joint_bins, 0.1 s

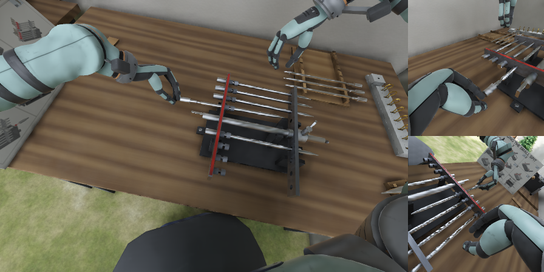R joints 81 90 -52 94 159 -100 -15, 498 -317 145, -19 -6 -98, 23 97 -10, 17, tips 13 25 104, 17 54 106, 4 54 106. L joints 84 47 -60 99 117 -59 46, 500 -38 71, -50 -40 -77, -69 72 8, 3, tips 13 -32 105, 18 -48 106, 3 -47 105. Torso joints 130. Base. Camera 213 -21 413, 43 -17 -89, -24 -97 7

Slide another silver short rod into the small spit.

128 128 128 128 128 128 128 56 128 128 128 128 128 128 128 128 128 129 127 127 129 127 129 130 16 128 128 128 128 127 128 128 128 128 128 128 128 128
